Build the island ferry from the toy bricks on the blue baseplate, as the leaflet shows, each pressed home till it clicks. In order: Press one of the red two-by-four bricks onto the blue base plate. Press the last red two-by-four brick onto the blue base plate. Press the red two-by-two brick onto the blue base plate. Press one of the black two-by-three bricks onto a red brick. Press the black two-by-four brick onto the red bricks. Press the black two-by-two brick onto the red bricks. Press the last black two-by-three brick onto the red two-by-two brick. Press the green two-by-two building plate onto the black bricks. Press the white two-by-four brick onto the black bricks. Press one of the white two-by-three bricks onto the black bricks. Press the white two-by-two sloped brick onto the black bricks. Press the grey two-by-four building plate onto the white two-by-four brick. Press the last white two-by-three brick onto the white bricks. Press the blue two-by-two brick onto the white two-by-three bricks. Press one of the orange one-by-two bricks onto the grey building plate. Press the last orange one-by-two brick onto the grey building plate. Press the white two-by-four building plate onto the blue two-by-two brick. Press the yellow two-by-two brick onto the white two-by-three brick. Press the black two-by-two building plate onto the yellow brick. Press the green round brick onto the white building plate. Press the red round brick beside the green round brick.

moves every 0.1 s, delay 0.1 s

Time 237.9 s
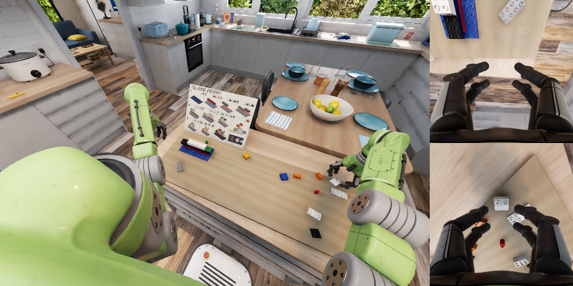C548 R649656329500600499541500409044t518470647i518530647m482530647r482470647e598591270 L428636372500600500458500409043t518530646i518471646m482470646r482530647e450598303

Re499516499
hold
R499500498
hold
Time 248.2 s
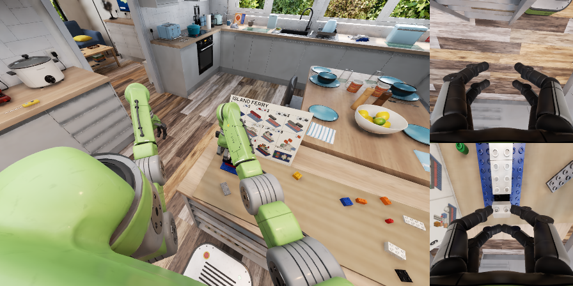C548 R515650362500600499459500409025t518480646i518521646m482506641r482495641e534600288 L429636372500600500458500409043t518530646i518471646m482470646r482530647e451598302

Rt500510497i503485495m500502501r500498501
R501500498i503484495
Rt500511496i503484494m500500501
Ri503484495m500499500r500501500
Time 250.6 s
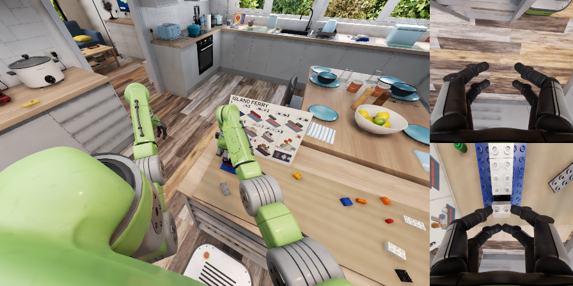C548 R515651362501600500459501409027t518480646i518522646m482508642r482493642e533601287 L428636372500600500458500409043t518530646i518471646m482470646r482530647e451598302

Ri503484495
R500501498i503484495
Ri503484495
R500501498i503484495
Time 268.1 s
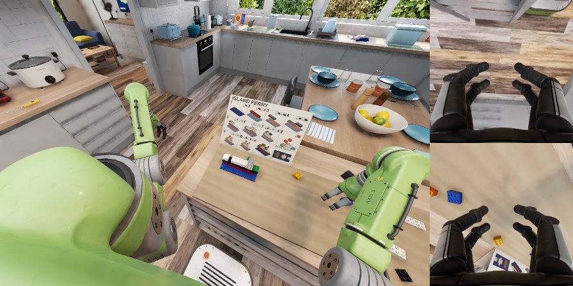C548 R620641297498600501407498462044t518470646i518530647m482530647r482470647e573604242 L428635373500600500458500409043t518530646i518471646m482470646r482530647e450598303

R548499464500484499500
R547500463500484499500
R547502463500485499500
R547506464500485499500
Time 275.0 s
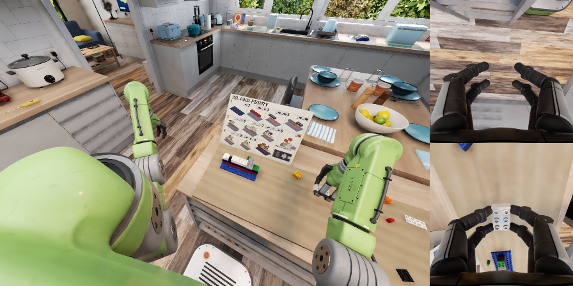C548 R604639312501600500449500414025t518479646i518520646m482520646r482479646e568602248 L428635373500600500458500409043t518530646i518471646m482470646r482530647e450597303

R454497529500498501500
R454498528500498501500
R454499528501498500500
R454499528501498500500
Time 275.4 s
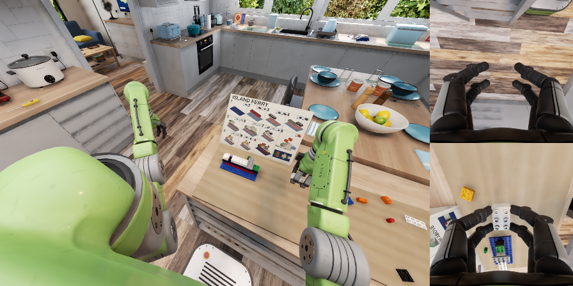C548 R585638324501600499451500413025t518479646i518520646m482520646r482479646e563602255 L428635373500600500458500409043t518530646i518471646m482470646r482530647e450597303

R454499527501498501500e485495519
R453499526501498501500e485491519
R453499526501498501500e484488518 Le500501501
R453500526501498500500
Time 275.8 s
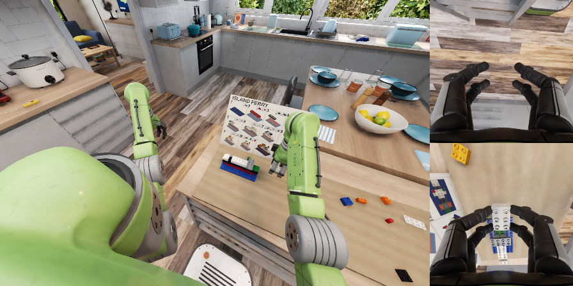C548 R567639334500600499454499411025t518479646i518520646m482520646r482479646e558601261 L428636372500600500458500409043t518530646i518471646m482470646r482530647e450598303

R453499525501498500500
R454500524501498501500
R459502521501498501500
R465505518501498501500
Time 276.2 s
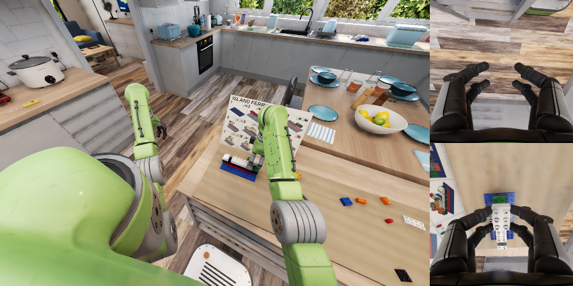C548 R548640345500600499456499410025t518479646i518520646m482520646r482479646e551599270 L428636372500600500457500409043t518530646i518471646m482470646r482530647e451599303

R473507514
R479508510
R487509505
R494509502501499500500
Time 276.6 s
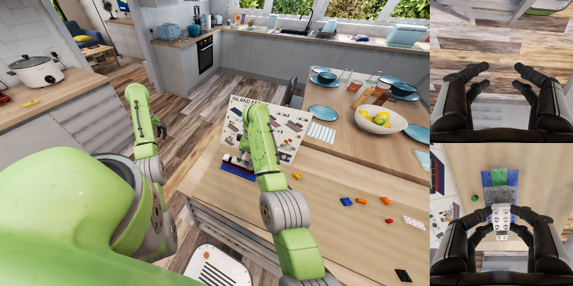C548 R537643351500600499458499409025t518479646i518520646m482520646r482479646e545599276 L428636372500600500457500409043t518530646i518471646m482470646r482530647e451599303

R498507500
R500504499
R501501499
R501500499
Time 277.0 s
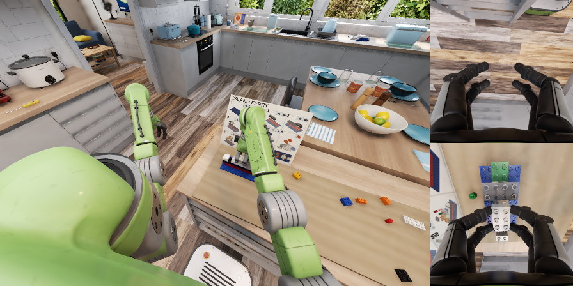C548 R536646351500600499458500409025t518479646i518520646m482520646r482479646e544601277 L428636372500600500458500409043t518530646i518471646m482470646r482530647e451599303

hold
R500499498501500500500
hold
hold
hold
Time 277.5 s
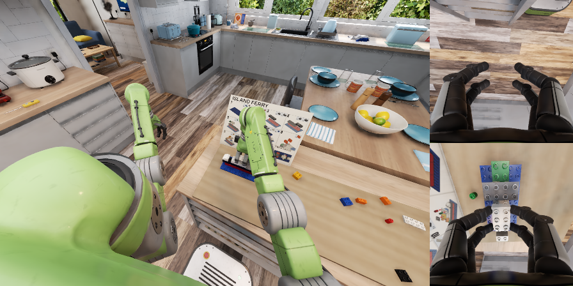C548 R536646351500600500458500409025t518479646i518520646m482520646r482479646e544602276 L428636372500600500458500409043t518530646i518471646m482470646r482530647e451599303

hold
R501500498
R502499498
hold
R501499498
hold
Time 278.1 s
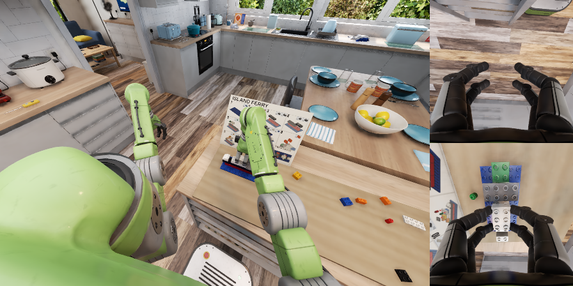C548 R536646351500600500458500409025t518479646i518520646m482520646r482479646e545602276 L428636372500600500458500409043t518530646i518471646m482470646r482530647e451599303

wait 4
R501500498
hold
R502501498
R502501498
R502501497
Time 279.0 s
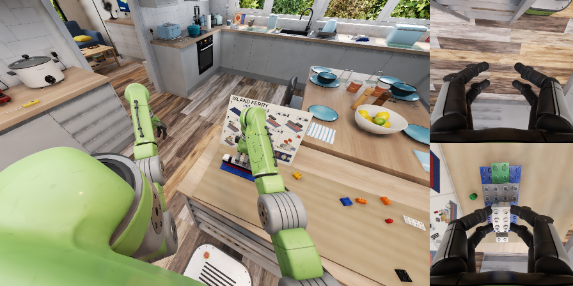C548 R537647351500600500458500409025t518479646i518520646m482520646r482479646e545602276 L428636372500600500458500409043t518530646i518471646m482470646r482530647e451599303

R501501498
hold
R500501499
R500501498
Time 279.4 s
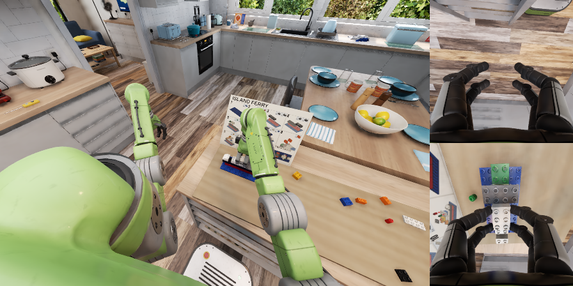C548 R537647351500600500458500409025t518479646i518520646m482520646r482479646e545603276 L428636372500600500458500409043t518530646i518471646m482470646r482530647e451599303

hold
hold
R501500498t500526487i500463480m500464481
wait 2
R501500499
hold
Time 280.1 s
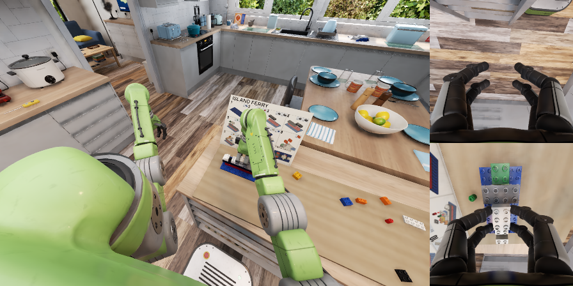C548 R537648351500600500458500409025t518480645i518521646m482520646r482480646e545603276 L428636372500600500458500409043t518530646i518471646m482470646r482530647e451599303

R500501498
R500503498
R501507498
R501511498
R501514498499500500500
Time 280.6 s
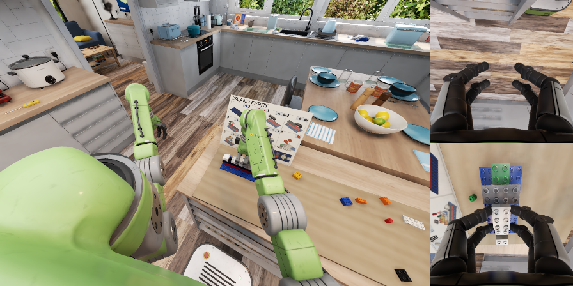C548 R537648351500600501458501409025t518480645i518521646m482521646r482480645e545604276 L428636373500600500458500409043t518530646i518471646m482470646r482530647e451599303

R501516498
R501515498t500525489r500536481
hold
R501515498
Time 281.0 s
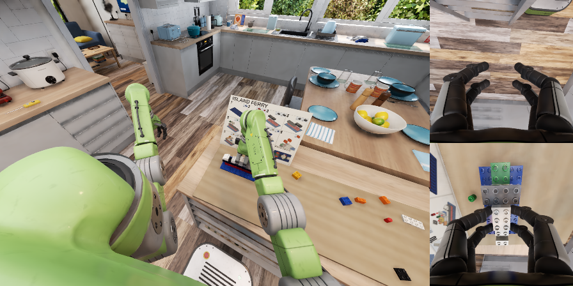C548 R537649353500600501458501409025t518480645i518520645m482520645r482480645e545604278 L428636373500600500458500409043t518530646i518471646m482470646r482530647e451599305

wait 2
R501511498
R501508498t500519492i500471487m500471487r500528487
R501505498t500507498i500489497m500489497r500510497
R501502498t500499500i500500501m500500501r500500501
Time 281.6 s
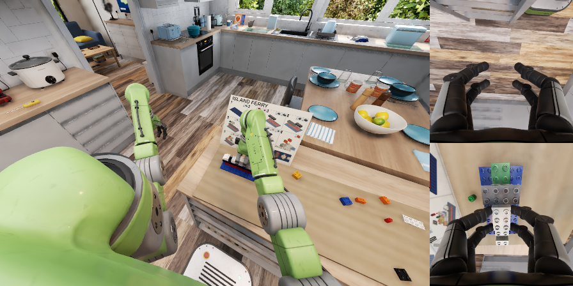C548 R537649352500600500458500409026t518480645i518521646m482521646r482479645e545604277 L428636373500600500458500409043t518530646i518471646m482470646r482530647e451599304

R501501497t500499500i500501500m500501500r500499500
R500501497t500498500i500501500m500501500r500499500
Rt500498500i500501500m500501500r500498500
R500499498t500495500i500505500m500505500r500495500
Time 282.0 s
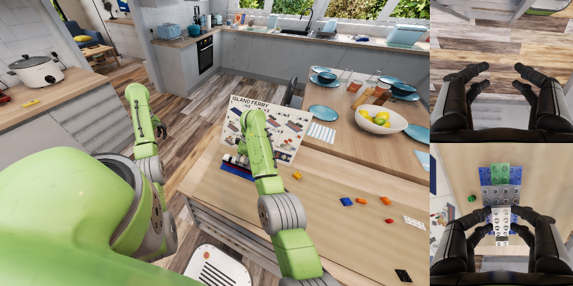C548 R537649351500600500458500409031t518477645i518523646m482523646r482477646e545604276 L428636372500600500457500409043t518530646i518471646m482470646r482530647e451599303

Rt500493501i500506500m500506500r500493500
Rt500496501
Rt500498501
hold
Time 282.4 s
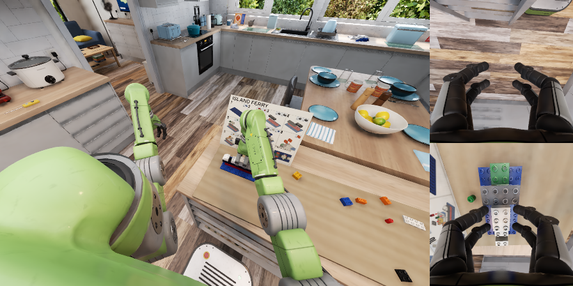C548 R537649351500600500458500409042t518471646i518529646m482529646r482470646e545604276 L428636372500600500458500409043t518530646i518471646m482470646r482530647e451599303

hold
R501496498m500501500
R501493498
R501490498
R503488497
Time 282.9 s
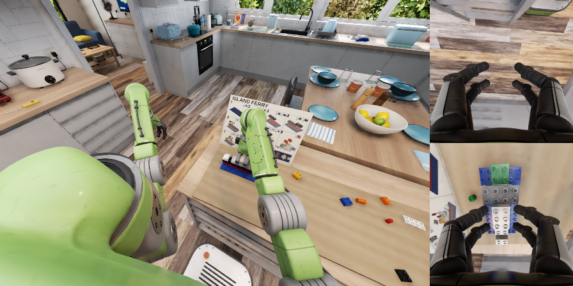C548 R537647351500600500458500409043t518471647i518529646m482530646r482470646e545603276 L428636372500600500458500409043t518530646i518471646m482470646r482530647e451599303

R509486495500499500500
R515486493500498500500
R524488489500497500500
R532491485500496500500
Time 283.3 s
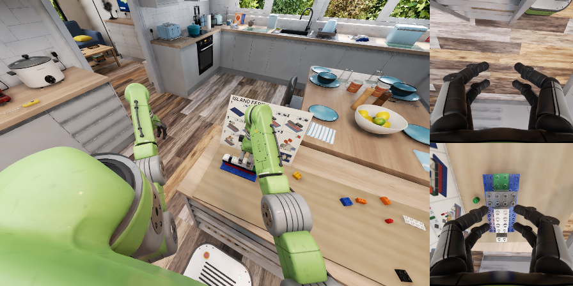C548 R541642349500600500460500408043t518471647i518529646m482530646r482470646e547600275 L428636372500600500458500409043t518530646i518471646m482470646r482530647e451599303

R541495482500495500500
R547498480499494500500r500500501
R551499477499493500500
R554499477500493500500
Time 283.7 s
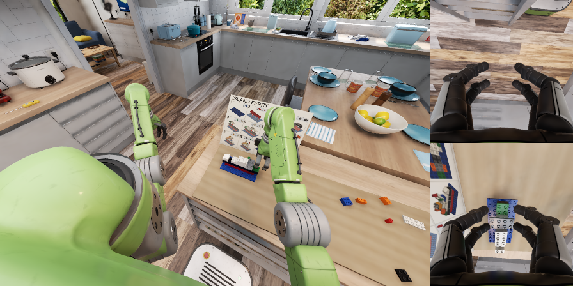C548 R558640342500600500467500406043t518471647i518529646m482530646r482470646e553600269 L428636372500600500458500409043t518530646i518471646m482470646r482530647e451599303

R555500477500493500500
R555500476499492499500
R555500476499492499500
R554500476500493500500
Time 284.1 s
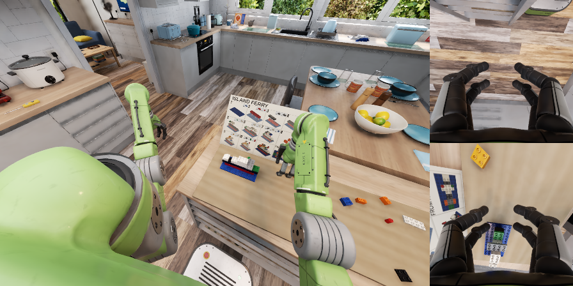C548 R583640332500600500479500402043t518471647i518529646m482530646r482470647e564599260 L428636372500600500458500409043t518530646i518471646m482470646r482530647e450599303

R554500476500493500500
R555500476500493499500
R555500477499493499500
R555500477499493499500
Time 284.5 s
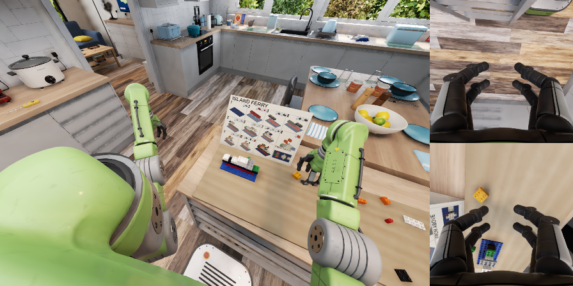C548 R606641323500600500489500401043t518471647i518529646m482530646r482470647e572598256 L428636372500600500458500409043t518530646i518471646m482470646r482530647e450599303

R555503477500493500500
R554508476500493500500
R553514477500493499500
R550518478500493499500
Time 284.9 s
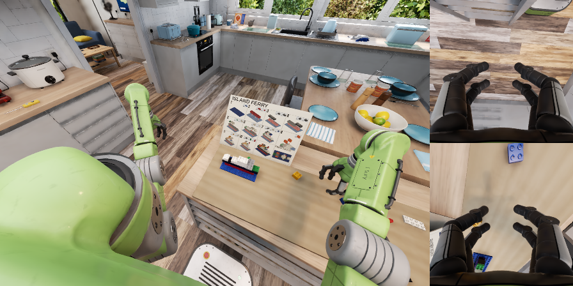C548 R625643315499600500498500400043t518471647i518529646m482530646r482470647e579597255 L428636372500600500458500409043t518530646i518471646m482470646r482530647e450599303

R543522481501494499500
R536523484501495499500
R527522488
R519518491500498499500
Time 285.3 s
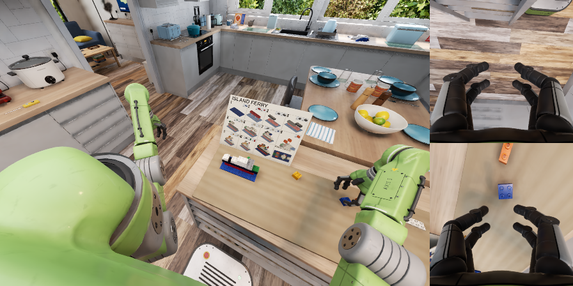C548 R642652308499600500506500400043t518471647i518529646m482530646r482470647e588599253 L428636372500600500458500409043t518530646i518471646m482470646r482530647e450599303

R510513494
R504508497501499499500
hold
hold
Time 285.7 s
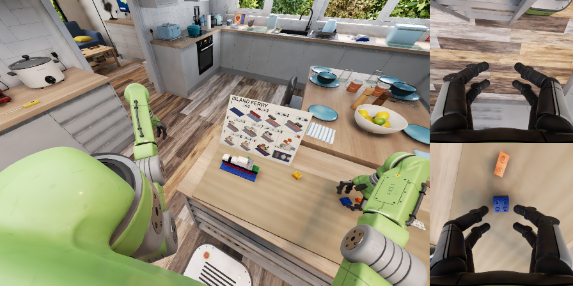C548 R646657306499600500508500400043t518471647i518529646m482530646r482470647e590602253 L428636372500600500458500409043t518530646i518471646m482470646r482530647e450599303

hold
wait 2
R500499500
hold
hold
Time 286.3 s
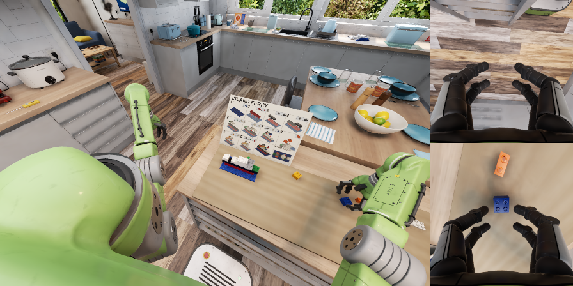C548 R646657306500600500508500400043t518471647i518529646m482530646r482470647e590602253 L428636372500600500458500409043t518530646i518471646m482470646r482530647e450599303

hold
R499502499
R499504499
R499507498499499500500
R499509498
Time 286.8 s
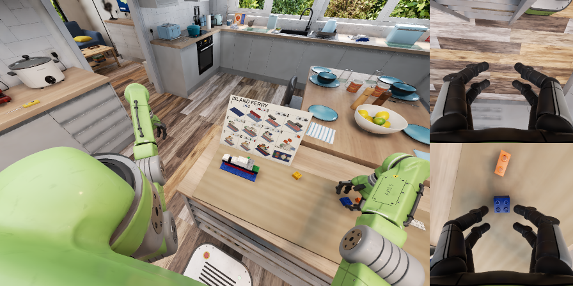C548 R646658306500600500508500400043t518471647i518529646m482530646r482470647e590603253 L428636372500600500458500409043t518530646i518471646m482470646r482530647e450599303

R498510499500499500500
R499510499
R500509499
R500508498
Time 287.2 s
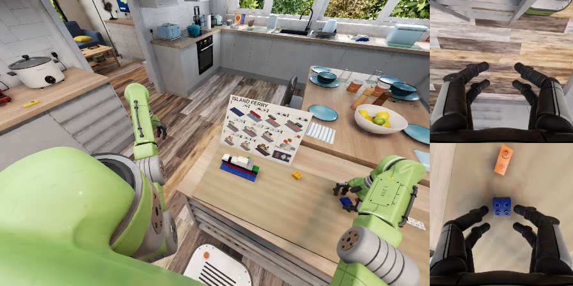C548 R646663306500600500509500400043t518471647i518529646m482530646r482470647e590605253 L428636372500600500458500409043t518530646i518471646m482470646r482530647e450599303

hold
hold
hold
R499500499t500505500i500495501m500495501r500506500
Rt500511500i500490501m500490501r500512500
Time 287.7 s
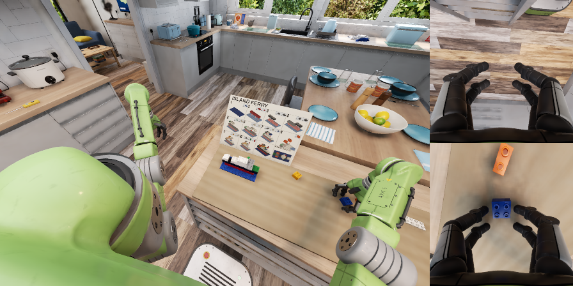C548 R646664306500600500509500400043t518471647i518529646m482530646r482470647e590606253 L428636372500600500458500409043t518530646i518471646m482470646r482530647e450599303

R500500499t500512500i500489500m500488500r500513500
Rt500503500i500496499m500495499r500505499
Rt501511495i500481493m500483493r500516493
Rt501521490i500467484m500472486r500528485
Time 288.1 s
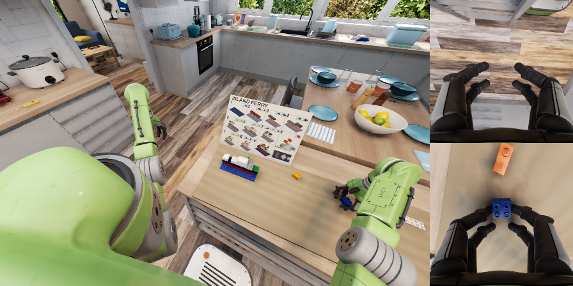C548 R646664306500600500509500400029t518479647i518523647m482520647r482481647e590606253 L428636372500600500458500409043t518530646i518471646m482470646r482530647e450599303

Rt500526487i500462480m500469483r500531482
Rt500526487m500480488r500520488
Rt500528487i500460480m500479489r500521489
Ri500460479
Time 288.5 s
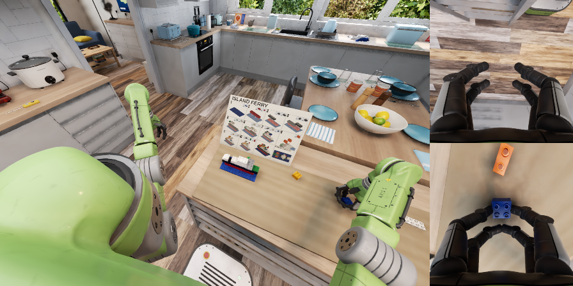C548 R646664306500600500509500400025t518480646i518521646m482506640r482495640e590606253 L428636372500600500458500409043t518530646i518471646m482470646r482530647e450599303

hold
Rt500526488i500461480m500480488r500520488
Ri500462481m500481489r500519489
Rt500525489i500463482r500518489
Ri501464482m500482490r500518490
hold
Rt499524490i501464483m500483491r500517491
R499498499i501465484r500516491
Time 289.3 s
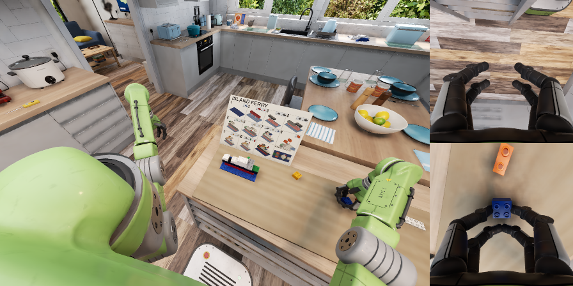C548 R646664306500600500509500400025t519481646i518522646m482506641r482495641e590606253 L428636372500600500458500409043t518530646i518471646m482470646r482530647e450599303

R499495499t500523490i501465484m500484491
R495489501i501466484
R490483503500501500500i501467485m500485492r500515492
R483475506500503500500t500522491i501467485
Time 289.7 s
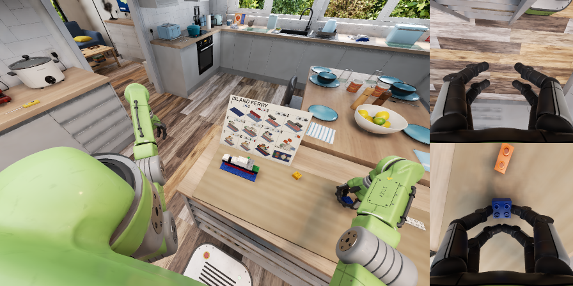C548 R644661306500600500509500400025t518481646i518522646m482506641r482495641e589605253 L428636372500600500458500409043t518530646i518471646m482470646r482530647e450599303

R476468509500503500500
R468464512500504500500i501468485m500486492r500514492
R461463516500505500500i501468486
R456466518499505501500t500521491i501468486m500486493r500513493
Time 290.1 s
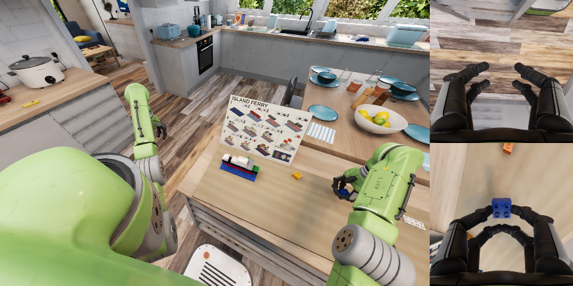C548 R634649311501600500504500400025t518480646i518522646m482506641r482495641e584601253 L428636372500600500458500409043t518530646i518471646m482470646r482530647e450599303

R453472519499505501500i501468486
R451479519500506501500i501469486m500487493
R451486519500506501500i501469486
R451492519500506501500i501469486
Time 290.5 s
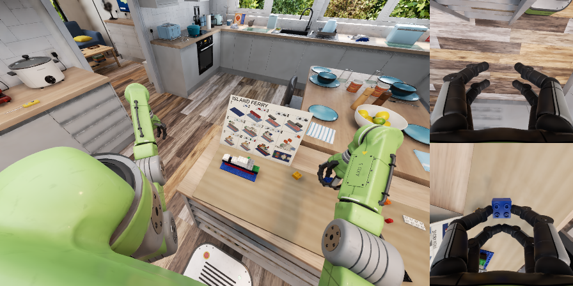C548 R615638319501600500496500400025t518480646i518522646m482506642r482495641e576596255 L428636372500600500458500409043t518530646i518471646m482470646r482530647e450599303

R452497520500506501500i501469486
R452499519500506501500i501469486
R452500519500506501500i502469486
R452500519500506501500i502469486
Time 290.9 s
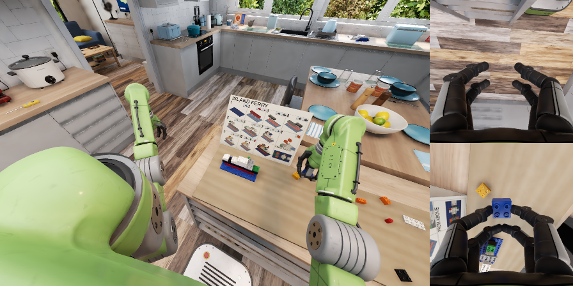C548 R595637328501600500487500401025t518480646i518522646m482506642r482495641e569597258 L428636372500600500458500409043t518530646i518471646m482470646r482530647e450599303

R452500519500506501500i502469486
R453499519500506500500i502469486
R453499518501506500500i502469486
R452499519501506501500i502469486
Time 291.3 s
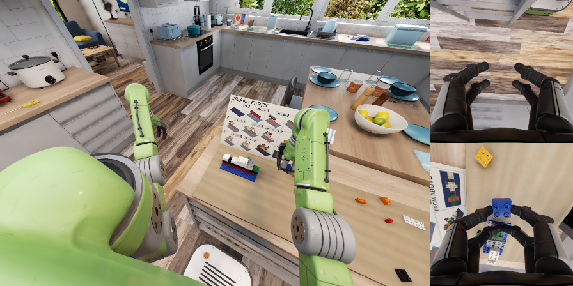C548 R575637336501600499479499402025t518480646i518522646m482506642r482495641e562598263 L428636372500600500458500409043t518530646i518471646m482470646r482530647e450599303

R452499519501506501500i502469486
R452499519500506501500i502469486
R453499518501506500500i502469486
R453499518501505500500i502469486
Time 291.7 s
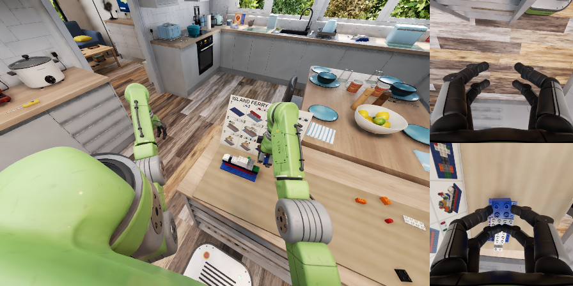C548 R553637345500600499469499405025t518480646i518522646m482506642r482495641e552598272 L428636372500600500458500409043t518530646i518471646m482470646r482530647e451599303

R453499518501505501500i502469486
R455499518501506501500i502469486
R459501516501505501500i502469486
R465504513501504501500i502469486
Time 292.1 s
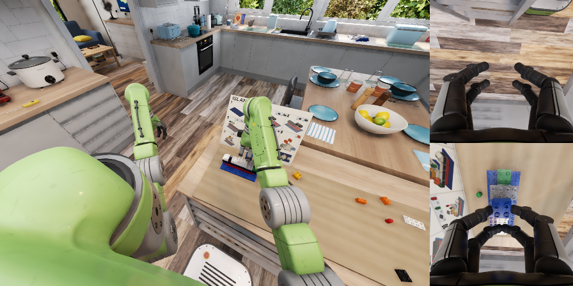C548 R536637353500600499463499407025t518480646i518522646m482506642r482495641e545597278 L428636372500600500458500409043t518530646i518471646m482470646r482530647e451599303

R472508510501504500500i502469486
R480511507i502469486
R487512505i502469486
R494512502501501501500i502469486
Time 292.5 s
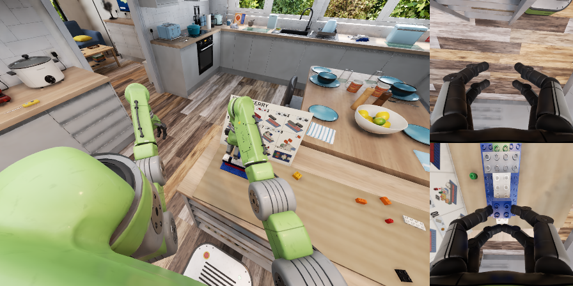C548 R525642357501600499459499409025t518480646i518522646m482506642r482495641e539598284 L428636372500600500458500409043t518530646i518471646m482470646r482530647e451599303

R498511500i502469486
R501509498i502469486
R501505498i503469486
Ri503469486
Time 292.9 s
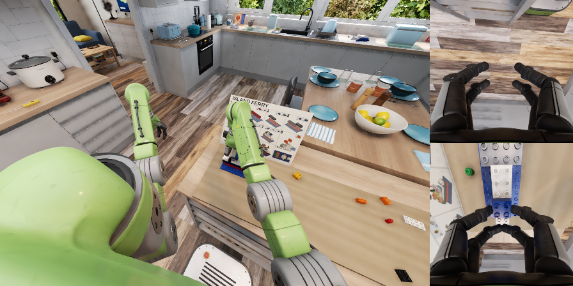C548 R524646358500600500458500409025t518480646i518522646m482506642r482495641e538601284 L428636372500600500458500409043t518530646i518471646m482470646r482530647e451599303

Ri503469486
Ri503469486
Ri503469486
Ri503469486
Ri503469486
Ri503469486
R501499497i503469486
Ri503469486
Ri503469486
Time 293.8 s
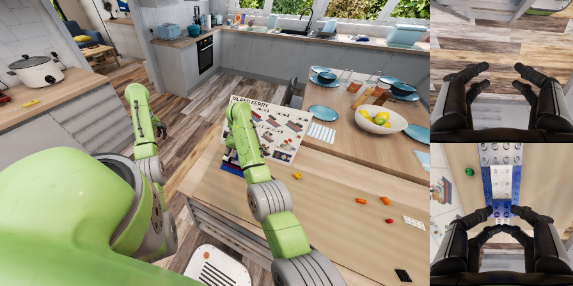C548 R524646357500600500458500409025t518480646i518522646m482506642r482495641e538601283 L428636372500600500458500409043t518530646i518471646m482470646r482530647e451599303

Ri503469486
Ri503469486
Ri503469486
Ri503469486
Ri503469486
Ri503469486
Ri503469486
Ri503469486
Ri503469486
Ri503469486
R501500498500500499500i504469486
R501502498500500498500i504469486
R501502498499499497500i504469486
R501502498i504469486
